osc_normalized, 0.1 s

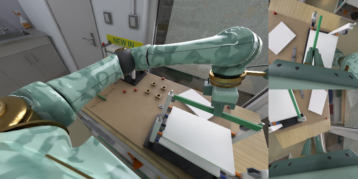R 446 -271 353, 42 0 -91, 91 2 42, 16. L 434 -83 271, 2 -35 -94, -100 -7 0, 7. Base. Head 34 45. Camera 122 46 560, 58 40 -71, 57 -82 0

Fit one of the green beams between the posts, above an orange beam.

[0.000, 0.000, 0.000, 0.000, 0.000, 0.000, 0.72, 0.000, 0.000, 0.000, 0.000, 0.000, 0.000, 0.99, 0.000, 0.000, 0.000, 0.000, 0.000]
